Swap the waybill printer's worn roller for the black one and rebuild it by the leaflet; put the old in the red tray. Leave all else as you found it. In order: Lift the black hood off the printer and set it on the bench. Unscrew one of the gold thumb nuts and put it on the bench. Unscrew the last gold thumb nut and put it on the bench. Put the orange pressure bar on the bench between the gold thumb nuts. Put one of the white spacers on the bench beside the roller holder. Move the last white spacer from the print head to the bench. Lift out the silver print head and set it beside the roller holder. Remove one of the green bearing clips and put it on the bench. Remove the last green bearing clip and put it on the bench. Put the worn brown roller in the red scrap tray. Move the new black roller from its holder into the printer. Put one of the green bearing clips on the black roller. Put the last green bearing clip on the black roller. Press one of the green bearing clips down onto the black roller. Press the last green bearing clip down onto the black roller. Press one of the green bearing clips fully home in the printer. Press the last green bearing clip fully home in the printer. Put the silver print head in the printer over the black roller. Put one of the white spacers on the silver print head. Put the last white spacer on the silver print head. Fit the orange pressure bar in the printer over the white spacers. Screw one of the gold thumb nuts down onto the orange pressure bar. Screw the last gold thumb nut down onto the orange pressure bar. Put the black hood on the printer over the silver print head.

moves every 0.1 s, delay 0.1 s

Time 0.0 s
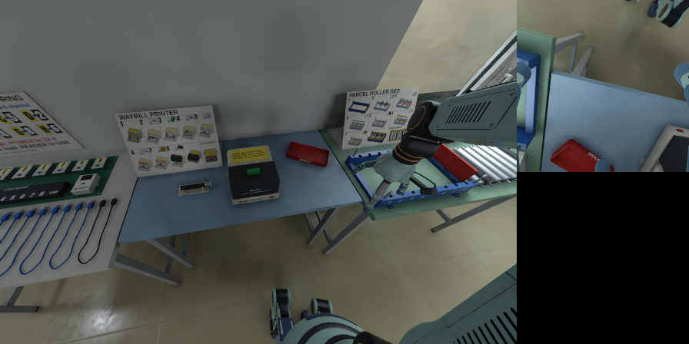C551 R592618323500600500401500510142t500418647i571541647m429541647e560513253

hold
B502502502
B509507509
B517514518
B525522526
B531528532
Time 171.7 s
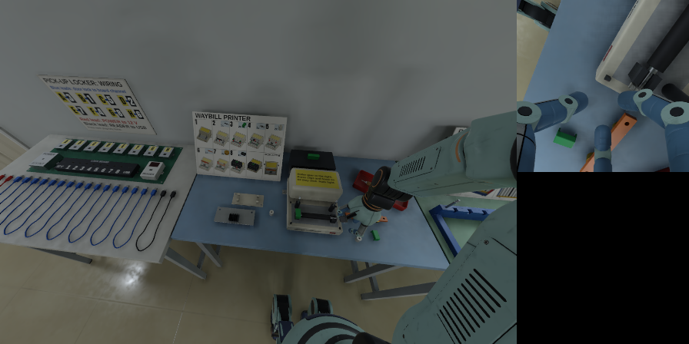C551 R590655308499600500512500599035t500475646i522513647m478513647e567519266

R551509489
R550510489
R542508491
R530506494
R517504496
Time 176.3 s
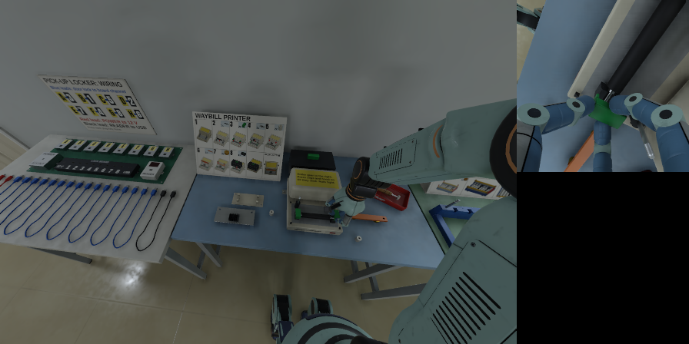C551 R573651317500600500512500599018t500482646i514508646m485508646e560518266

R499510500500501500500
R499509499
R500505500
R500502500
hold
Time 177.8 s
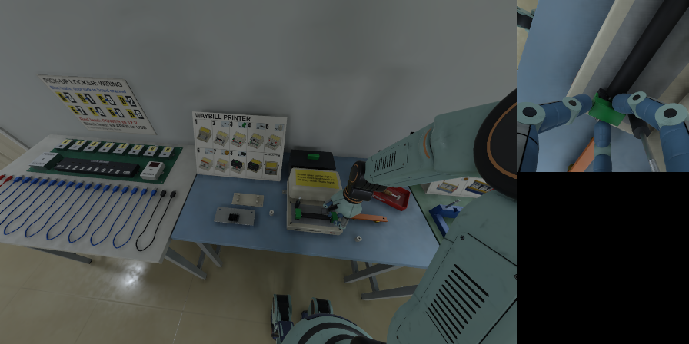C551 R573655317500600500513500599025t500479646i518510646m482510646e561520269

R500498500t500499501m499501500
R500493500
R500489500
R500491500
hold
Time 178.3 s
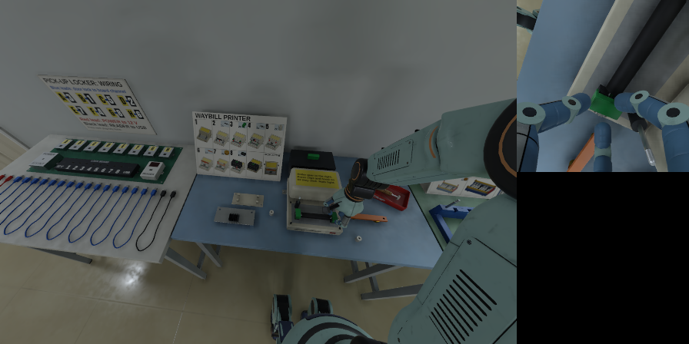C551 R573651317500600500513500599028t500478647i519511646m481511646e560518266

hold
hold
R491495502t500505500i496498500m504498500
R479490504
R464490506t500505500m504498500
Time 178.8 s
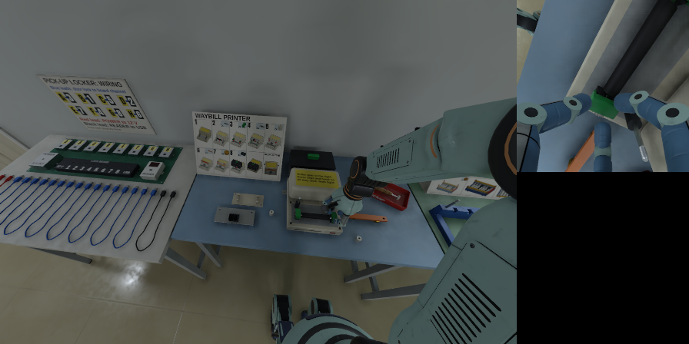C551 R568649317500600500513500599022t500481647i517510646m483510646e558517265

R453493508500499500500t500505500i496498500m504498500
R447497509t500505500i496498500m504498500
R447502509t500505500i496498500m504498500
R458509507t500505500i496498500m504497500
R471515504t500505500i496498500m504497500
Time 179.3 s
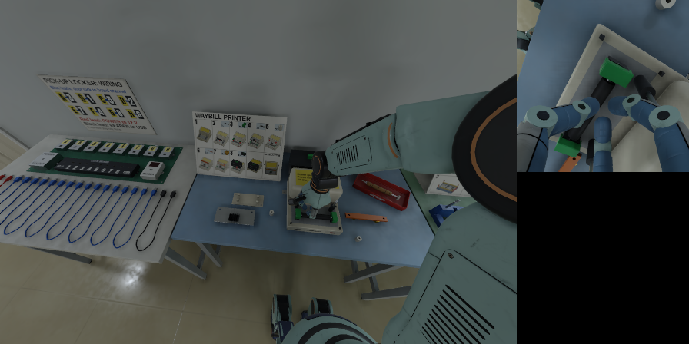C551 R543649322501600500512500599010t500489647i512507647m488507647e550518267

R486515502t500505500i496498500m504497500
R496511501t500505500i496497500m505498500
R500509500t500504500i496497500m505498500
R500510500i496497500m505497500
R500511501t500503498i497498498m504497498
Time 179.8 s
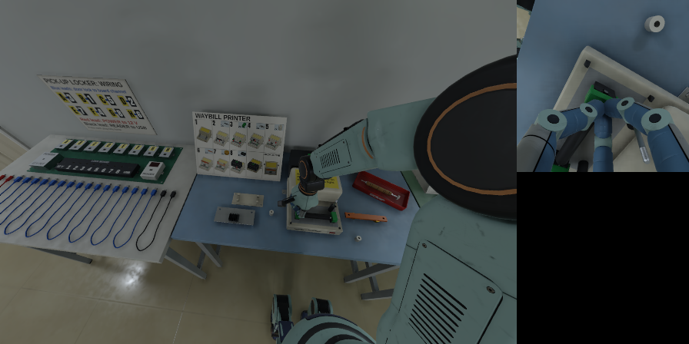C551 R539653323500600500512500599000t500493647i508505647m492505647e548521271

Rt500509496i490494494m510494494
R500511500t500514492i484491489m516491489
Rt500515492i483490489m517490489
R500508501
R500501502
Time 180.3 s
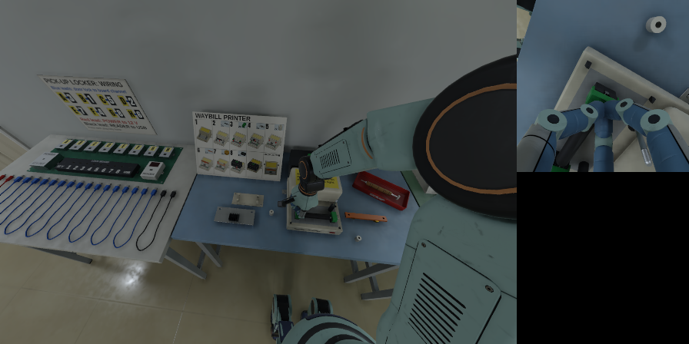C551 R539653323500600500512500599000t500495646i506504646m494505646e548521271

R502493501
R511485500
R523481497
R538486495
R550493494
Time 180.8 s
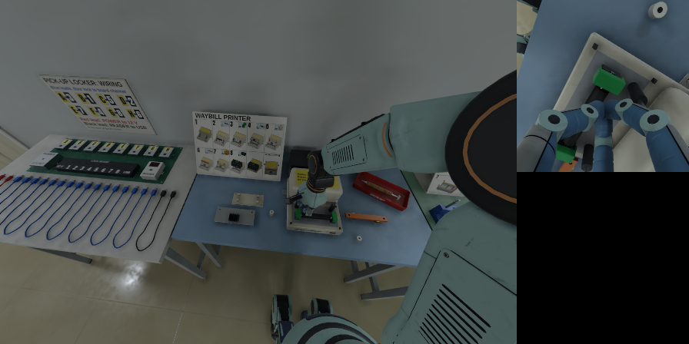C551 R549647322500600500512500599000t500495646i506504646m494504646e552517265

R554500494
R552505494
R541512496t500511494i487492491m513491491
R527517497t500504498i496497497m505497497
R513516499t500503498i497498498m504498498
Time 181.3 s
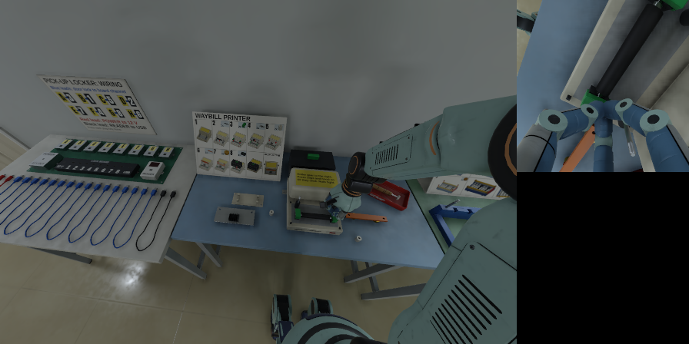C551 R572651319499600500512500599000t500495647i506505646m494505646e560519267

R504512499t500503498m504498498
R501509500
R500510500t500506497i493496496m506496496
R500510500t500510494i487492492m512492492
R500509500499499500500t500514493i483490489m516490489
